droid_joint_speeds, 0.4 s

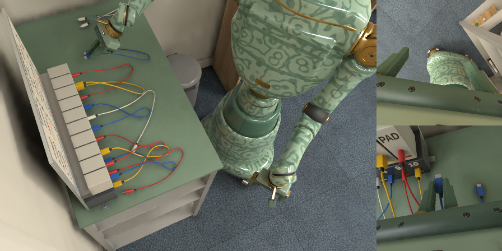R joints -32 51 35 115 48 -69 61, 367 -606 965, 58 -42 -70, -58 -82 1, 15. L joints 17 -4 -3 90 42 -128 49, 431 198 789, 0 0 -100, 0 -100 0, 110. Torso joints 383. Base. Camera 934 40 2041, -42 -16 -89, -50 87 8

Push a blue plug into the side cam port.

[0.86, 0.45, -0.91, 0.04, 0.06, -0.56, 0.79, 1.00, 0.00, 0.01, 0.00, -0.01, 0.00, 0.01, 0.00, 0.00, 0.002, 0.000, 0.000, 0.000]
